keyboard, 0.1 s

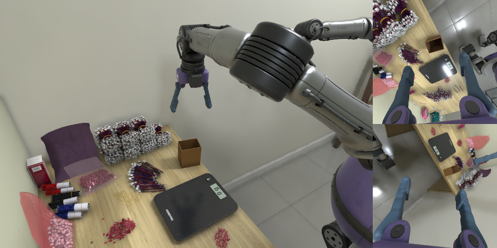R 314 372 753, -49 74 -46, -87 -36 34, 100. L 23 400 651, 0 100 0, 97 0 24, 100. Camera 649, 1 59 81, 100 -2 0

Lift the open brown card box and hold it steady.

R> f1 L> f2
